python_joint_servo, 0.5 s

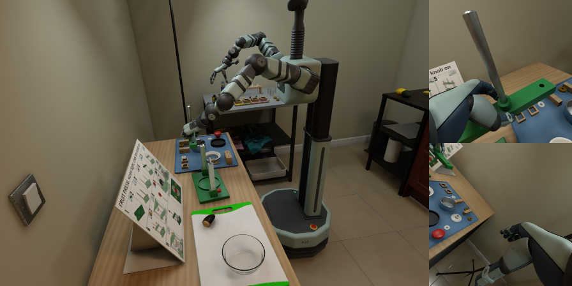R joints 157 59 44 127 54 -3 -32, 465 -233 1157, 6 10 -99, 98 17 8, 81, tips 13 -10 103, 18 89 104, 3 90 105, -11 90 102. L joints 119 15 -32 69 -55 -2 25, 640 313 1043, 7 -54 -84, -99 -13 0, 26, tips 12 -18 104, 19 -56 105, 7 -57 105, -8 -36 47. Torso joints 797. Base. Camera 542 1376 1529, -1 -89 -45, -100 4 -7
right.servo_j([2.745, 1.026, 0.763, 2.211, 0.946, -0.044, -0.565])
right.gripper.move(0.081)
right.move_thumb(0.013, -0.010, 0.103)
right.move_index(0.018, 0.089, 0.104)
right.move_middle(0.003, 0.090, 0.105)
right.move_ring(-0.011, 0.090, 0.102)
left.servo_j([2.069, 0.257, -0.560, 1.206, -0.966, -0.042, 0.434])
left.gripper.move(0.026)
left.move_thumb(0.012, -0.018, 0.104)
left.move_index(0.019, -0.056, 0.105)
left.move_middle(0.007, -0.057, 0.105)
left.move_ring(-0.008, -0.036, 0.047)
torso.move(0.797)
base.move(0.000, 0.000, 0.000)

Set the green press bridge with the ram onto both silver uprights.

right.servo_j([2.745, 1.027, 0.763, 2.212, 0.947, -0.044, -0.566])
left.servo_j([2.162, 0.464, -0.726, 1.149, -1.149, -0.166, 0.378])
left.gripper.move(0.011)
left.move_thumb(0.018, -0.056, 0.087)
left.move_index(0.017, -0.038, 0.098)
left.move_middle(0.005, -0.038, 0.096)
left.move_ring(-0.008, -0.035, 0.048)
